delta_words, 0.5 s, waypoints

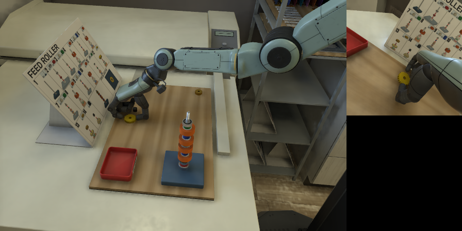R -135 650 760, -3 99 -10, -100 -3 3, 28, tips 22 24 128, 22 89 130, 8 52 89, -13 48 80. Base. Camera 663, 2 64 77, 100 -3 0

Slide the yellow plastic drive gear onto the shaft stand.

R down 6 tipaway 0 open 1t500500500i500500500m500500500r500500499 B500500500
